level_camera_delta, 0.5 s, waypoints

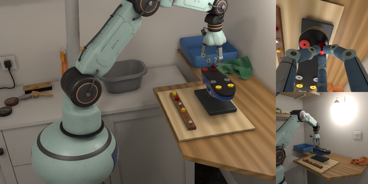R 285 622 1417, 0 100 0, 99 0 -15, 7, tips 0 -12 146, 10 5 146, -10 7 146. Base. Camera 1690, -3 46 89, 100 7 0

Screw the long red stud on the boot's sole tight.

R499501499501624500493t500507496i489495494m507492495 B500500500
